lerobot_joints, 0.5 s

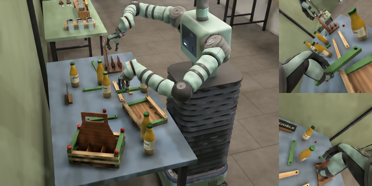R joints 76 68 -61 122 110 -137 163, 469 -254 243, 0 0 -100, 69 -72 0, 33, tips 13 16 104, 18 62 105, 3 62 105. L joints 60 45 -54 102 93 -70 12, 481 50 138, 1 0 -100, -37 93 -1, 15, tips 14 -22 105, 19 -50 106, 3 -50 105. Torso joints 273. Base. Camera 802 1418 1019, -24 -81 -54, -96 29 -1
{"right_j1.pos": 75.7, "right_j2.pos": 67.6, "right_j3.pos": -61.0, "right_j4.pos": 122.5, "right_j5.pos": 110.3, "right_j6.pos": -137.4, "right_j7.pos": 163.3, "right_grip.pos": 42, "right_thumb_x.pos": 13.0, "right_thumb_y.pos": 16.3, "right_thumb_z.pos": 104.2, "right_index_x.pos": 17.8, "right_index_y.pos": 62.4, "right_index_z.pos": 105.3, "right_middle_x.pos": 3.2, "right_middle_y.pos": 62.5, "right_middle_z.pos": 104.8, "left_j1.pos": 60.5, "left_j2.pos": 44.7, "left_j3.pos": -54.0, "left_j4.pos": 101.9, "left_j5.pos": 93.1, "left_j6.pos": -69.6, "left_j7.pos": 12.4, "left_grip.pos": 19, "left_thumb_x.pos": 13.7, "left_thumb_y.pos": -22.4, "left_thumb_z.pos": 104.6, "left_index_x.pos": 18.7, "left_index_y.pos": -49.8, "left_index_z.pos": 105.6, "left_middle_x.pos": 3.3, "left_middle_y.pos": -50.0, "left_middle_z.pos": 105.3, "t1.pos": 273.2, "forward.pos": 0.0, "left.pos": 0.0, "turn_left.pos": 0.0}

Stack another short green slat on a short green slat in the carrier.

{"right_j1.pos": 75.7, "right_j2.pos": 67.6, "right_j3.pos": -61.0, "right_j4.pos": 122.5, "right_j5.pos": 110.3, "right_j6.pos": -137.4, "right_j7.pos": 163.3, "right_grip.pos": 42, "right_thumb_x.pos": 13.1, "right_thumb_y.pos": 16.4, "right_thumb_z.pos": 104.2, "right_index_x.pos": 17.8, "right_index_y.pos": 62.4, "right_index_z.pos": 105.3, "right_middle_x.pos": 3.3, "right_middle_y.pos": 62.1, "right_middle_z.pos": 104.8, "left_j1.pos": 59.6, "left_j2.pos": 42.8, "left_j3.pos": -55.3, "left_j4.pos": 104.1, "left_j5.pos": 99.3, "left_j6.pos": -71.3, "left_j7.pos": 1.0, "left_grip.pos": 0, "left_thumb_x.pos": 15.8, "left_thumb_y.pos": -39.3, "left_thumb_z.pos": 99.6, "left_index_x.pos": 17.6, "left_index_y.pos": -39.7, "left_index_z.pos": 101.9, "left_middle_x.pos": 4.0, "left_middle_y.pos": -44.2, "left_middle_z.pos": 102.5, "t1.pos": 273.2, "forward.pos": 0.0, "left.pos": 0.0, "turn_left.pos": 0.0}
